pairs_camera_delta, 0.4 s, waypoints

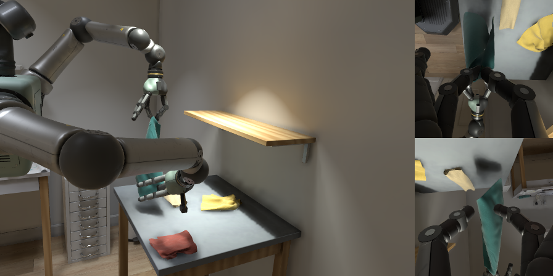R -124 172 991, -38 37 85, -90 3 -42, 27, tips 0 -23 145, 23 102 129, 0 22 146, -23 102 129. L -198 -80 1135, -1 99 10, 90 -4 43, 0, tips 0 4 143, 23 -78 145, 0 -7 149, -23 -87 141. Base. Camera 560, 7 -97 -22

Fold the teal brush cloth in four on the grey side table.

R: position x=+0 y=+0 z=+0 grip=+1 thumb thumb_x=+0 thumb_y=-1 thumb_z=+0 index index_x=+0 index_y=+0 index_z=+0 middle middle_x=+0 middle_y=+0 middle_z=+0 ring ring_x=+0 ring_y=+0 ring_z=+0 | L: position x=+0 y=+0 z=+0 thumb thumb_x=+0 thumb_y=-22 thumb_z=-13 index index_x=+0 index_y=-1 index_z=+0 middle middle_x=+0 middle_y=+42 middle_z=-31 ring ring_x=+0 ring_y=-2 ring_z=-1 | base forward=+0 left=+0 turn_left=+0.0
